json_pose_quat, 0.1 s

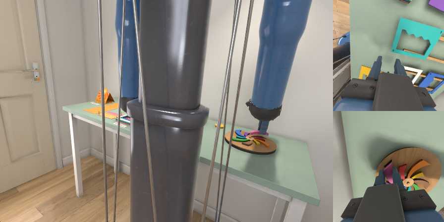R 510 -295 53, 0 0 -100, -99 -16 0, 24. L 389 215 69, 0 0 -100, 99 -11 0, 37. Base. Camera -483 -134 379, 90 34 -28, 37 -93 6
{"right": {"position": [0.510, -0.295, 0.053], "rotation": [0.000, 0.763, -0.646, 0.000], "gripper": 0.024}, "left": {"position": [0.389, 0.215, 0.069], "rotation": [0.001, -0.744, -0.668, -0.001], "gripper": 0.037}, "base": [0.000, 0.000, 0.000]}

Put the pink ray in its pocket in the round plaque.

{"right": {"position": [0.510, -0.295, 0.050], "rotation": [0.000, 0.764, -0.646, 0.001], "gripper": 0.021}}
